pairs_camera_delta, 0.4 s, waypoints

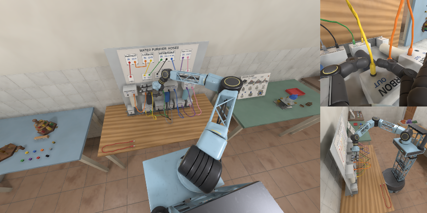R -87 -114 1064, -53 57 62, -84 -30 -44, 17, tips 0 -25 158, 30 126 156, 0 16 161, -30 130 152. Base. Head -16 50. Camera 1887, 0 -64 -77

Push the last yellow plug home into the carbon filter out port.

position x=+0 y=+7 z=-5 rotation rx=+6.8 ry=-2.1 rz=-0.3 grip=+3 thumb thumb_x=+0 thumb_y=+2 thumb_z=+0 index index_x=+0 index_y=-1 index_z=+1 middle middle_x=+0 middle_y=+5 middle_z=-1 ring ring_x=+0 ring_y=-5 ring_z=+5 | base forward=+0 left=+0 turn_left=+0.0
